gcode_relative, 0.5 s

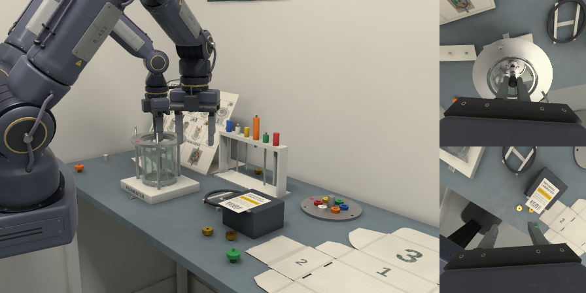R 462 -92 1002, 0 0 -100, 77 -64 0, 65. L 491 223 937, 0 0 -100, -13 -99 0, 17. Base. Camera -10 -1057 1290, 47 84 -27, 87 -49 0

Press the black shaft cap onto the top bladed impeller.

T2 G91 G1 X-0.5 Y1.0 Z-4.9 A0.0 B0.0 C0.0 S0.4
